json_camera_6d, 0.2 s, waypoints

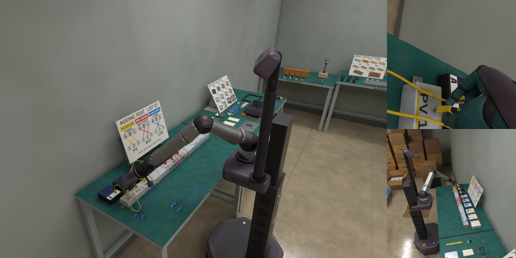R -368 343 1404, -23 67 70, -88 15 -44, 0, tips 13 36 124, 16 57 125, 7 45 63, -10 43 56, -22 42 51. Base. Camera 1040, 0 -88 -47
{"arm": {"position": [-0.368, 0.343, 1.404], "rotation": [0.405, 0.725, -0.557, -0.884, 0.154, -0.442], "gripper": 0.000, "thumb": [0.013, 0.036, 0.124], "index": [0.016, 0.057, 0.125], "middle": [0.007, 0.045, 0.063], "ring": [-0.010, 0.043, 0.056], "little": [-0.022, 0.042, 0.051]}, "base": [0.000, 0.000, 0.000]}

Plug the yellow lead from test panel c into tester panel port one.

{"arm": {"position": [-0.366, 0.345, 1.402], "rotation": [0.400, 0.723, -0.563, -0.883, 0.139, -0.449], "gripper": 0.000, "thumb": [0.016, 0.049, 0.120], "index": [0.018, 0.044, 0.120], "middle": [0.007, 0.045, 0.063], "ring": [-0.010, 0.042, 0.056], "little": [-0.022, 0.042, 0.051]}, "base": [0.000, 0.000, 0.000]}
